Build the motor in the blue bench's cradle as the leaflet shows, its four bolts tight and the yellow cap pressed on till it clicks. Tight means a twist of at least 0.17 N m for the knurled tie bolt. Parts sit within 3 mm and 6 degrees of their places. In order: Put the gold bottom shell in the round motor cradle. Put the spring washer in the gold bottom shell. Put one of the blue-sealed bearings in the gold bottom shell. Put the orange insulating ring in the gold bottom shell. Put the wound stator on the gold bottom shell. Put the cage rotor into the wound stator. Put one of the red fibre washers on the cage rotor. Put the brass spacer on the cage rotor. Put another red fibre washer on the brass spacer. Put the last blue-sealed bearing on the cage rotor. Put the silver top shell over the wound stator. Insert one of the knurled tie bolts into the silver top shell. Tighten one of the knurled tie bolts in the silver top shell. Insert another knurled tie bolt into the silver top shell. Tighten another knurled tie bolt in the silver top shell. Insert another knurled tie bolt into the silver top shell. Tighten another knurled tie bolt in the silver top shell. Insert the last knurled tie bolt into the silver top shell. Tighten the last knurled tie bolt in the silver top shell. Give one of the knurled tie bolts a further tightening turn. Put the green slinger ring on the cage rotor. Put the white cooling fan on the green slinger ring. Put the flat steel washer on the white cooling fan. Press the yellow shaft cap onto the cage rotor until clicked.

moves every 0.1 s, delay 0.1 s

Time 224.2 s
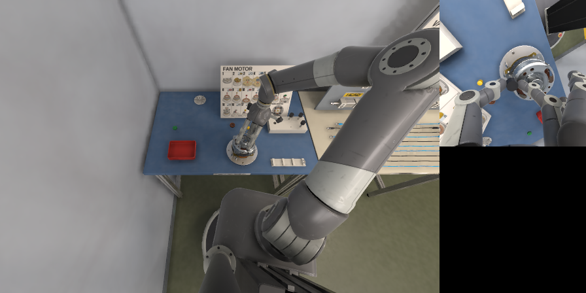C562 R544684370490599487438483423021t500475675i530611667m500519678r470611667e586550315

R500500499500553501500i500493504r500494504
R500500499500552501500i500494504r500494504
R500500499500551499500
R499500499500549498500
R498500499497541494500e468488501
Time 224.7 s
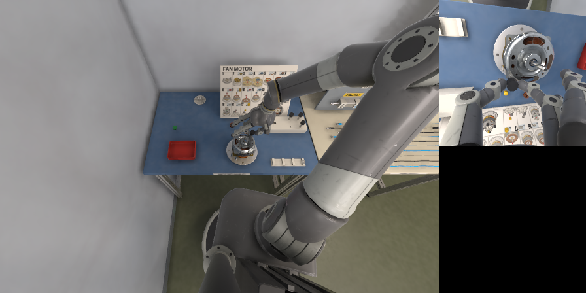C562 R543684370483599500401483501020t500476676i530602673m500520678r470602673e578541309

R498500500493531489500e469496510
R498500502491526485500e473504517
R498501503490528485500e479509520
R499501502491538490500
R501501502494548495500
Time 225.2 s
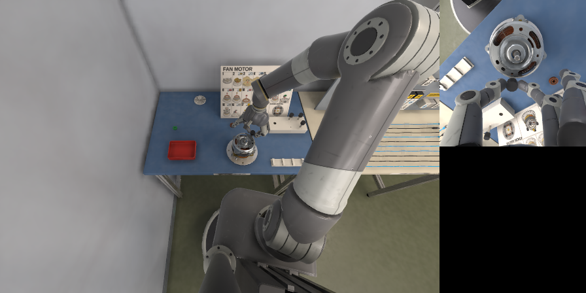C562 R543684371504600495428506569020t500476676i530600674m500519677r470600674e564540314

R502500501497553498500
R503500500499554499500
R503500499499553500500
R502500499500553500500
R502500499500554500500
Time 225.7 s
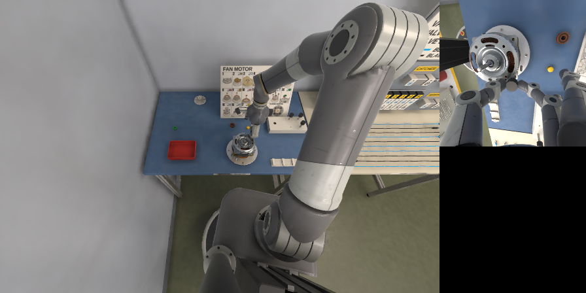C562 R544684371499599486507514599020t500475676i530600674m500519677r470600674e560542317

R502500498500554501500
R502500497500553501500
R502500497500553500500
R501500497500554500500
R500500497500554500500
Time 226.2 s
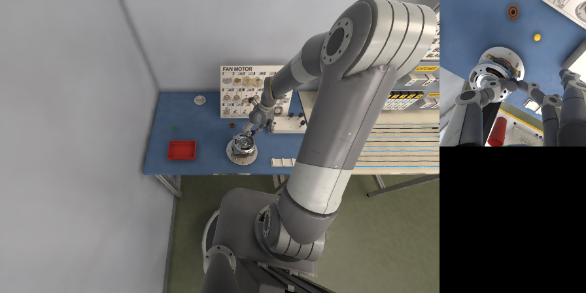C562 R544684371487599495593514535020t500475676i530600674m500519677r470600674e556538313

R500500497500554500500
R499500497500551499500
R498500498498544496500
R498500499495538494500t500506498m500496499
R498499500492535492500
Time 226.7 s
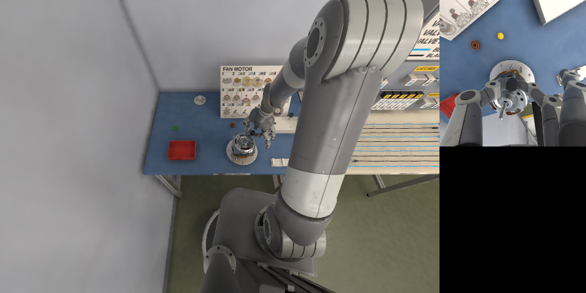C562 R544684370489599506585513449020t500475676i530600674m500519677r470600674e544535309

R498499501488532491500
R498500502485530490500
R499500502486524492500
R500500501493511496500
Rt500504499m500493498
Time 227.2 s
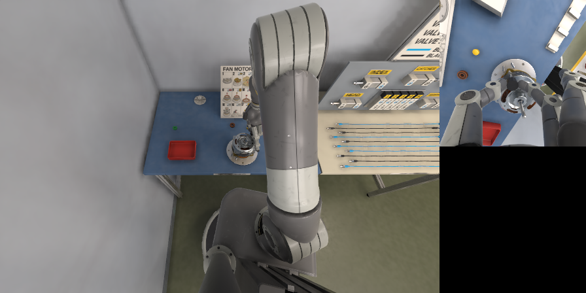C562 R544684370505599486535485408021t500476675i530600674m500520678r470600674e526542315

hold
hold
Rt500502499m500496499
Rt500501500m500499500
Rt500499500m500502500
Rt500497500m500503500
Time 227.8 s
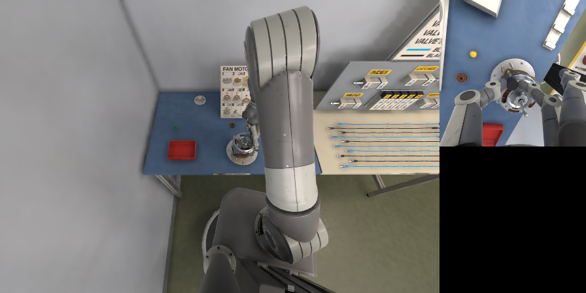C562 R543684370505599485533484407022t500476676i530600674m500521679r470600674e525543316

Rt500496500m500504500
Rt500495500i500506497m500506500r500506497
Rt500495500i500515491r500515491
Rt500498500i500515490r500515490
Ri500511492r500515489
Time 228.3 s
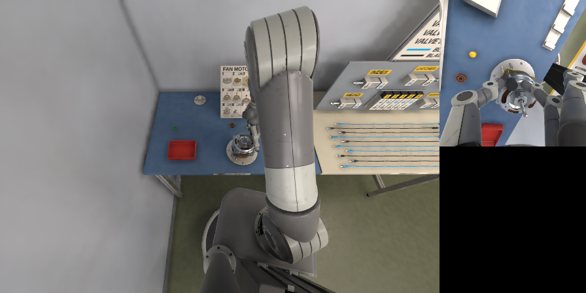C562 R544684370505599484533484407034t500470676i530611669m500527679r470610669e525543316

Rt500501500i500505496
R500498500i500507495r500508494
R500493500r500504496
R500489500i500505496
R500487499i500506494r500503497e504494493
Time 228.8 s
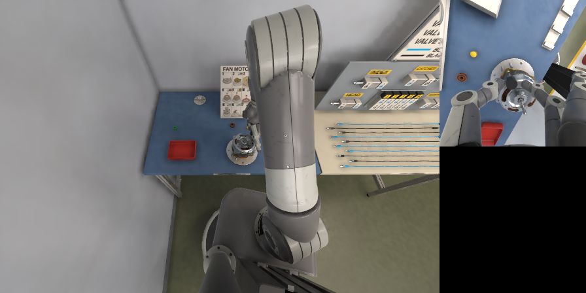C562 R544683370505599485533484407034t500470676i530618663m500528679r470622659e525542315

R500489500r500503497e504495495
Ri500503497r500503497e502498498
Ri500503497r500503497
Ri500503497r500503497
Ri500503497r500503497
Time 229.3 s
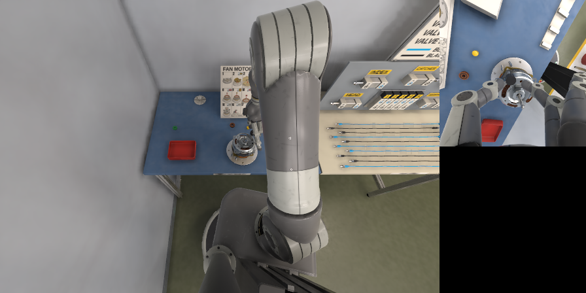C562 R544679370505599485533484407034t500470676i530620661m500528679r470620661e526540313

R501499500500498500500t500499500i500503497m500501499
R502498501500494500500i500503497r500503497
R505497503501488500500i500503497m500501500r500503497
R511497506501481501500i500507494r500503497
R518497510502476501500r500504497
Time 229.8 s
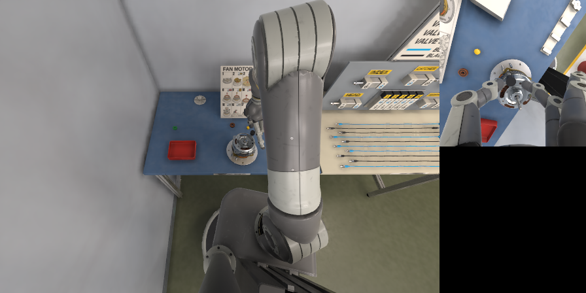C562 R545678371507599486546484413036t500470676i530617663m500529678r470617664e527540312

R525498515502474501500i500508493
R530498518502473502500i500503497
R534499521502472502500r500505496
R537499522502472502500r500505496
R539499523502473502500r500504496
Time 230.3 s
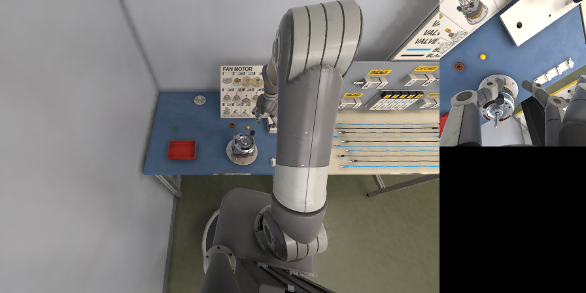C562 R559677380509599493581488442036t500469676i530624657m500529678r470621661e536540315

R541500524501473502500
R542501525501472502500r500503497
R541501525501472503500r500503497
R541500524501472503500
R540501523501472502500
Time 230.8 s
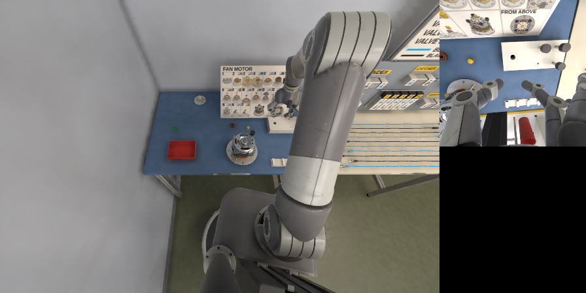C562 R581677393507600499599493492036t500469676i530625657m500529678r470622660e553545322

R538502523501472502500
R534503521500473502500r500503497
R531503519500473502500
R525504515500474502500
R517506510499477502500r500503497
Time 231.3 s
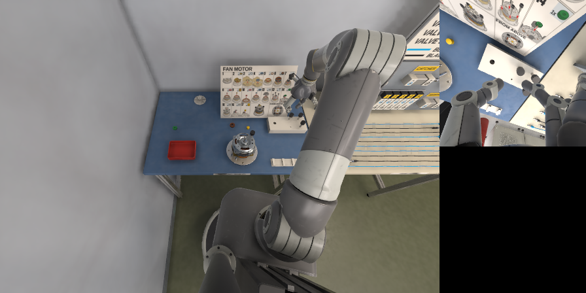C562 R602678406502600501588498548036t500469676i530625657m500529678r470620661e570555327

R510507507499482501500
R505507504500487501500r500503497
R503506501501492501500r500503497
Rr500506494
hold
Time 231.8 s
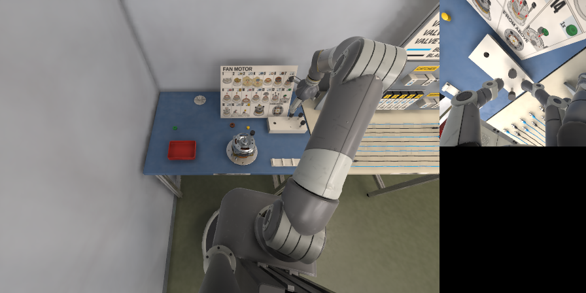C562 R606682409499600500572500570036t500469676i530625657m500529678r470617663e578561330

hold
hold
hold
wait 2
R500511501
R500522501
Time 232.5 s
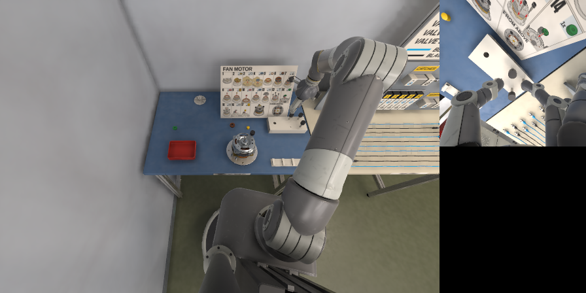C562 R606682409499600501572500570036t500469676i530625657m500529678r470619662e578561329

R500527500
R500525500500500499500
R500518500e505510505
R500512500e505507502
R501506500
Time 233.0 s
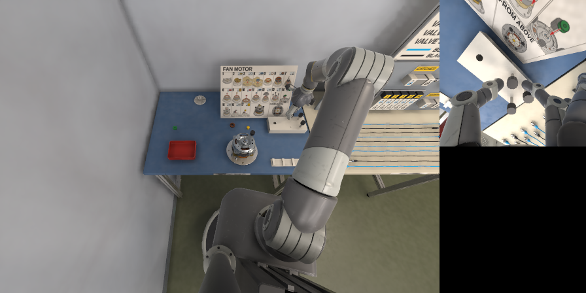C562 R606695409500600500572500570036t500469676i530625657m500529678r470619662e580568333

hold
hold
hold
hold
Rt500505500m500494500
hold
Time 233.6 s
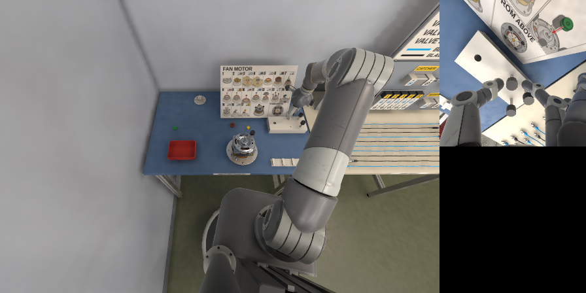C562 R606696409500600500572500570036t500470676i530625657m500529678r470619662e580568333

Rm500494500
Rt500505500m500495500
Rt500504500m500496500
Rt500504499i500498501m500492498r500505496
Rt500510496i500493506m500483493r500502499
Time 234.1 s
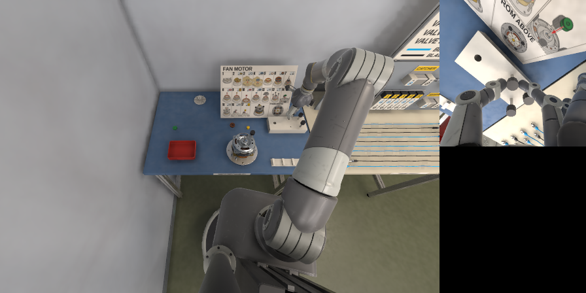C562 R606696409500600500572500570022t500476676i530625657m500521679r470619662e580568333

Rt500514495i500493506m500477490r500497502
Rt500512496i500492506m500482493r500492506
Ri500492506r500492506
Ri500492506m500483494r500492506
Rt500510497i500492505m500484494r500492505
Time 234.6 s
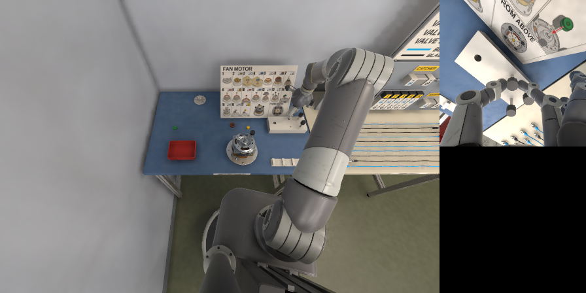C562 R606696409500600500572500570018t500477675i530614665m500519678r470613666e580568333

Ri500492505r500492505
Ri500492505m500485494r500493504
Rt500509497i500492505m500485495r500493504
R500493500i500492504m500486495
R500482500t500508497i500494503r500496502
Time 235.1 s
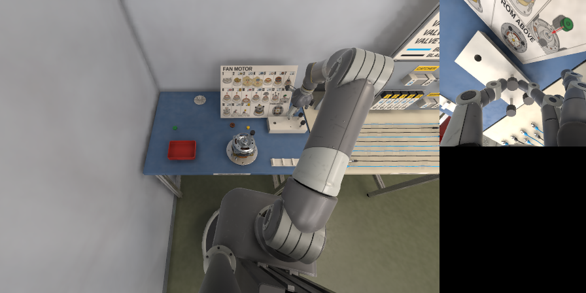C562 R606695409500600500572500570019t500477675i530602673m500519678r470602673e580568333

R500470498500498500500i500495502m500487495r500497501
R500459496500495500500i500496502
R500457489499489500500r500497501
R497461478499481500500r500497501
R492469470499475501500
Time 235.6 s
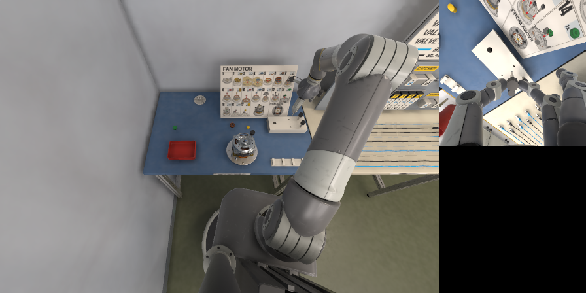C562 R606677406500600500562499578019t500477675i530595676m500519678r470597675e578558327

R487477465500473501500
R480484462499472500500
R474488460499472500500
R470491460499473500500
R467494461499474500500
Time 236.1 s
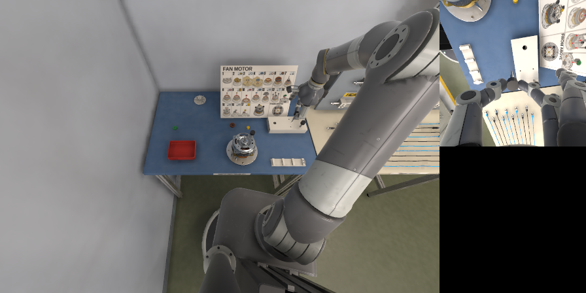C562 R598667388500600501520499598019t500477675i530594677m500519678r470595676e576541309

R464495463499474500500
R461496465499474501500
R459497466499475501500
R458498468499476500500
R456499470499475500500
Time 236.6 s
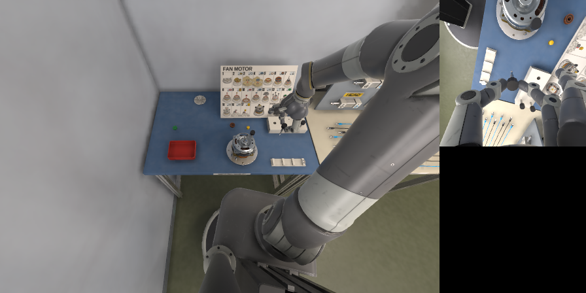C562 R575664366500600501466499594019t500477675i530594677m500519678r470595676e567529294

R455499472499475501500
R454500475499475501500
R453500477499474500500
R452501480499474500500
R452502484499474501500
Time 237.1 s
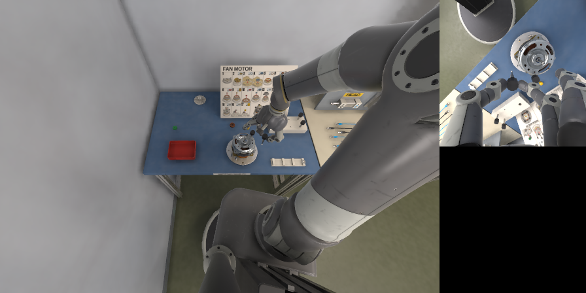C562 R553664353500600501429500570019t500477675i530594677m500519678r470595676e557524283

R455503488499473501500
R458504492500473501500
R461505497500474501500
R467506502500475500500e503505518
R477508505500479500500
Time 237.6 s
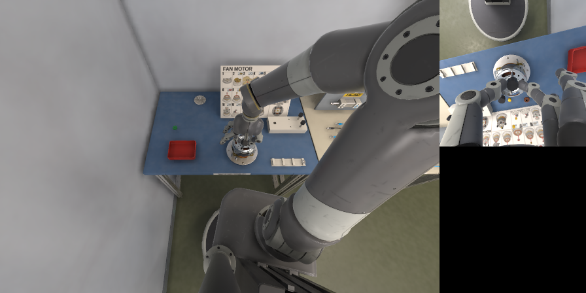C562 R527666347500600500402500521019t500477675i530594677m500519678r470595676e553524285

R487509504500486501500
R493507502500493501500
R498503501500497501500
hold
hold
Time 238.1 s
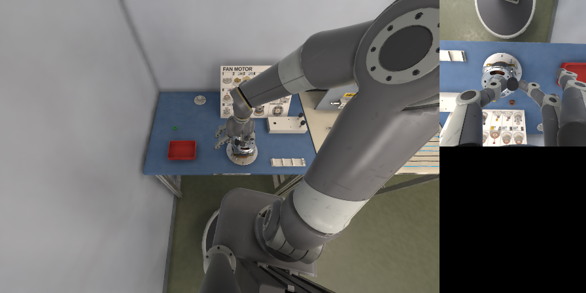C562 R521670348500600500400500502019t500477675i530594677m500519678r470595676e555526292

hold
hold
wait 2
R501508500500500501500
R501516500500500503500
R501515500
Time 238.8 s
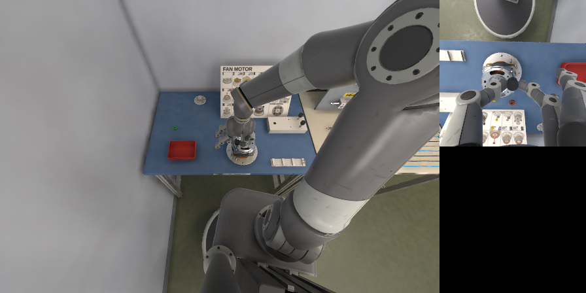C562 R521671348499600500400499502019t500477675i530594677m500519678r470595676e555527293

R501511500
R500511499
R499514499
R500515500
R500513500
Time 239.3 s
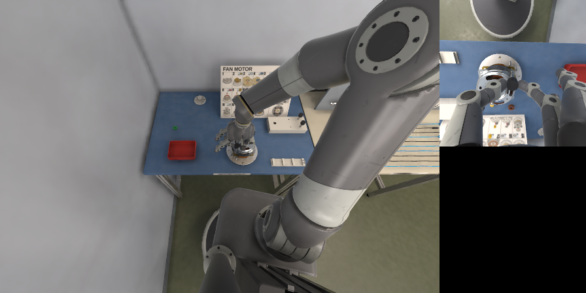C562 R522679348497600500400497502019t500477675i530594677m500519678r470595676e557530300

R500509500
R500506500
R501503500
hold
hold
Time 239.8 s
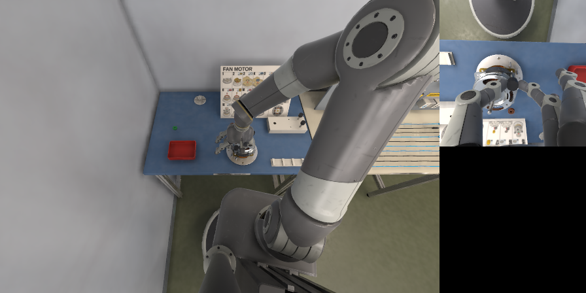C562 R521683348497600500400497502019t500477675i530594677m500520678r470595676e556532304

R500500500499523498500t500507498m500488496
R500500500499545497500t500506498m500490497
R500500500501552500500t500505498m500491497
R501500500504552505500t500505499
R501500499507542507500m500493498
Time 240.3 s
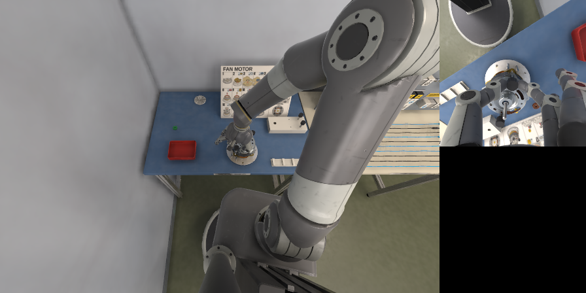C562 R522683348498600502421497561019t500477675i530594677m500519678r470595676e551531302

R501500499508528506500t500505499i500501499
R500500499508521504500r500501500
R500500499508519504500t500504499i500502499
R500500499509518504500i500503499r500502499
R500500500507520503500i500503499r500502499
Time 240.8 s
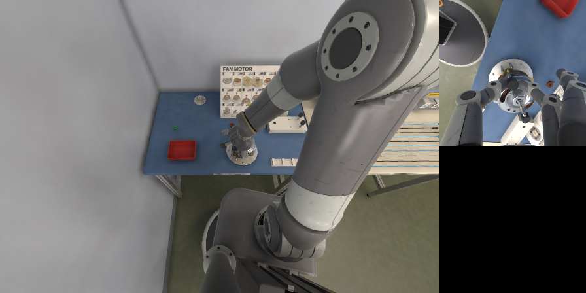C562 R522683348493598519463480590020t500477675i530596676m500520678r470596676e545527295

R499500501502522502500t500503499i500503499m500493497r500503498e479499493
R499500501500522500500i500503498r500503498e481500495
R499500501499522499500i500503498r500504498
R499500501499523499500t500504499
R499500501499528500500r500501500
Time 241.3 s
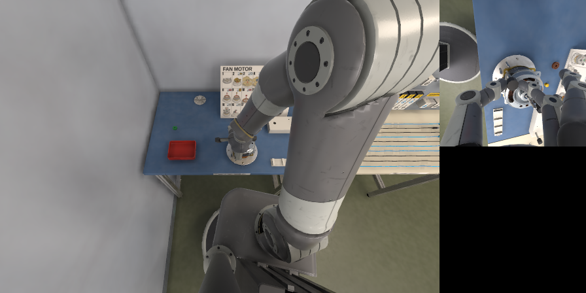C562 R522683348499597523498477597020t500477675i530600674m500520678r470600674e534526291

R499500502499535500500
R499500502498540500500
R499500502498546500500i500499501e479506503
R500500502498553501500
R500500502499557501500
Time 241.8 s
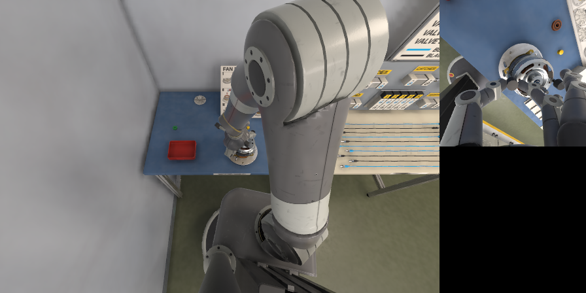C562 R522683348514598514569480569020t500476675i530601673m500520678r470601673e523529291

R500500502499558501500
R500500502499557501500
R501500502500556501500
R502501501502550507500
R503501499507541515500
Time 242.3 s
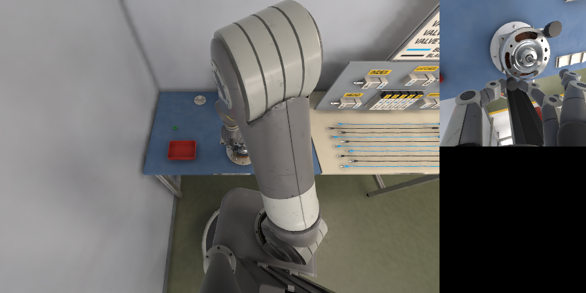C562 R522683348515599496595484472020t500476675i530600674m500520678r470601674e514533294

R504501498510538518500
R503500497511544514500
R501500498509545509500
R500500498505528505500
R500500499502509502500
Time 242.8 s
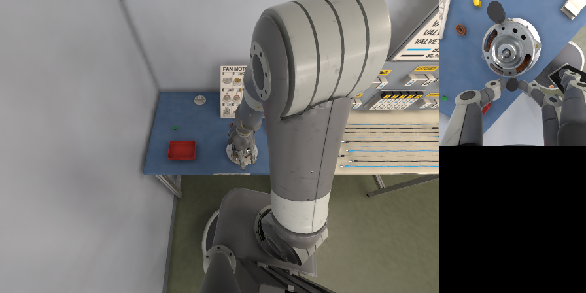C562 R522684347494599512547513413020t500475676i530600674m500519677r470601674e524529292

hold
R500500500500500500500t500506498m500495500r500499500
hold
hold
Rt500504499m500496499
R500500500500495500500t500501499m500499499
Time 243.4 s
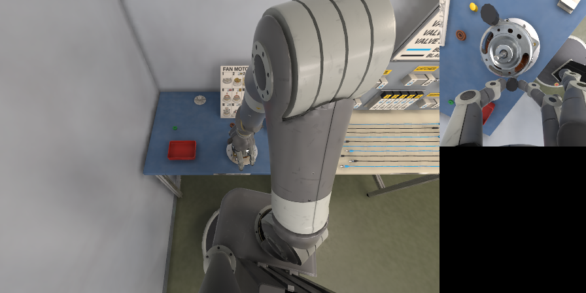C562 R522684347494599512544514411021t500475676i530600674m500519678r470600674e524528291

R500500501496476497500t500499500m500501500
R500500502493458494500t500498500m500502500
R498500502490456488500t500497500m500503500
R497499502489461483500
R496499501492460483500
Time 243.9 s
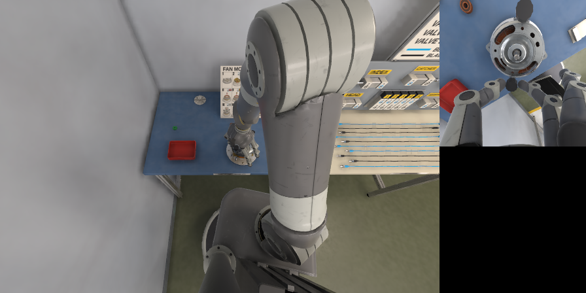C562 R522684348500600501582500443025t500473676i530600674m500521678r470600674e521531294

R498500500496453490500t500501500i500512493m500502500r500512494
R501500499499446497500t500501500i500516490m500502500r500518489
R502500499500443500500i500516489m500502500
R500499499501443500500i500512491r500511491
R500500499500443500500i500508494r500507494
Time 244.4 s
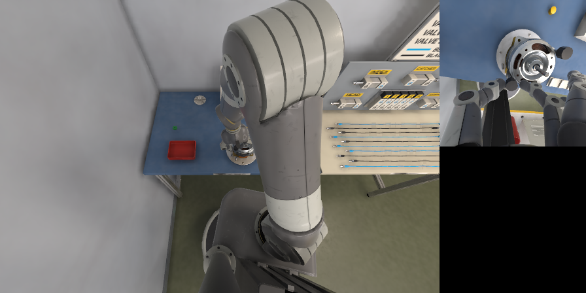C562 R521683348516599505593483533029t500472676i530614665m500524678r470615665e517531293

R501500499500446500500i500505496r500505496
R501499500500454501500i500503497r500504497
R501499500500459501500i500502498r500503498
R501500499500462500500
R501500500500466500500
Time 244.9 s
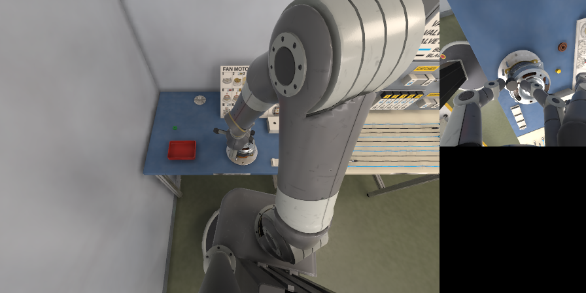C562 R522683348504599516525483595029t500472676i530623658m500525678r470624658e531527293

R501500500500469501500i500501499
R501500500499469500500
R500501501493468497500
R499501502486466494500
R498501504483464491500
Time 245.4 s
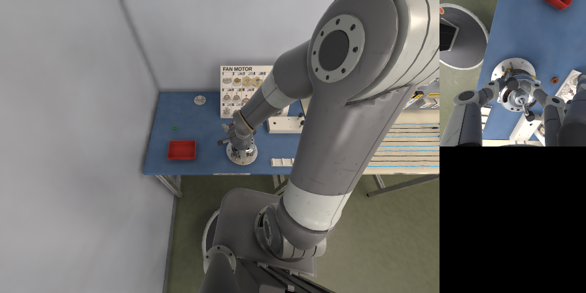C562 R522683348496599515469485594029t500473676i530624657m500525678r470624657e543528296

R498501503486458490500
R497501500491450490500
R498500498496446493500
R499500498499444497500
R500500498500443499500e508497495
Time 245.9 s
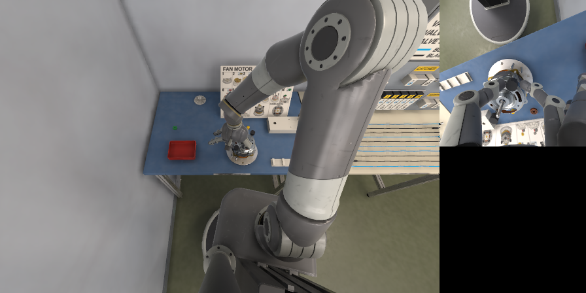C562 R521684348513599496406513530029t500473676i530625657m500525678r470624657e545533306

R500500498500443500500
R501500498500443500500
R501500498500443500500
R502500498500445500500
R502500499500448501500
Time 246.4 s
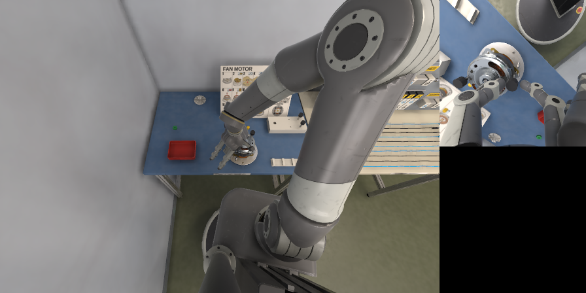C562 R521684348511599509424514437029t500473676i530625657m500525678r470624657e550531303

R502500499500451501500
R502500500501454500500
R502500500501462500500
R501500500500479500500
hold
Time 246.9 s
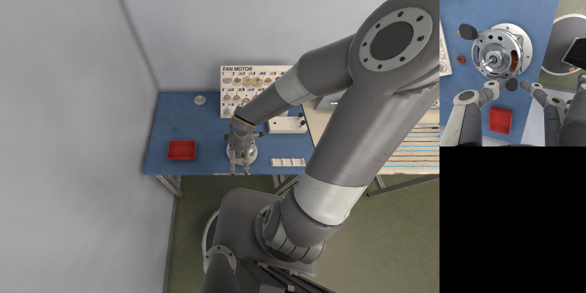C562 R522684347499599514513514402029t500473676i530625657m500525678r470624657e560531301

hold
Rt500502500m500499500
Rt500505500m500495500
R500499500500502500500
Rt500501500m500499500
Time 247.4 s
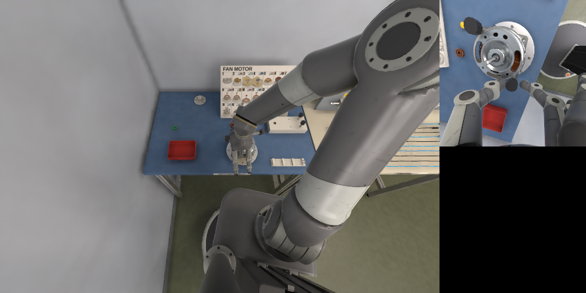C562 R522684347498599514518514403027t500474676i530625657m500524678r470624657e561532301

Rt500503498i500496504m500497498r500498502
R500500499500501500500t500504498i500493506m500495498r500494505
Rt500507498i500493506m500493498r500491507
R500500500500504500500i500492506m500495499r500492507
R500500500500520501500i500492506r500492506
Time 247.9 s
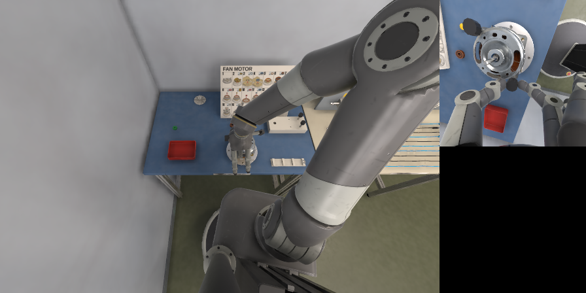C562 R522684347498599514515514402021t500475676i530619662m500520677r470619662e561531301

R499500500500536500500i500492506r500492505
R498500500500545500500i500492505r500494504
R498500500500550500500i500493505r500494503
R499500500500553500500i500494503r500494504
R499500501500556500500i500495503r500494503
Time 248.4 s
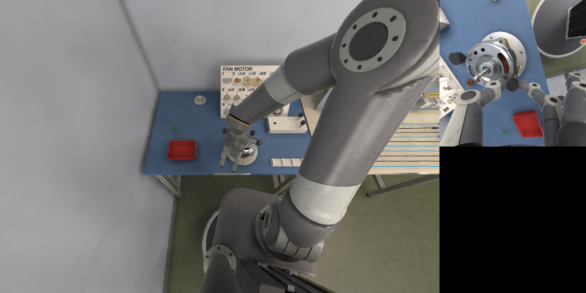C562 R521684347505599513460514409021t500476676i530608669m500520677r470609669e552531302

R499500501499557500500i500498501m500494498r500495503
R499500502499557500500i500497502
R499500502500557500500
R500500502500557499500
R500500501501556502500
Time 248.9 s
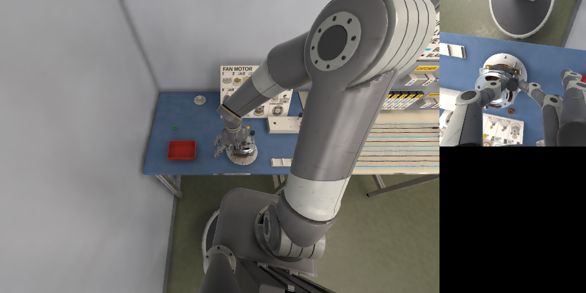C562 R521684348513599500401513503020t500476676i530602673m500520677r470601674e545533305

R501500501504555507500
R502499499509550510500
R502499498513542510500
R502499497516536510500
R501499498514533507500
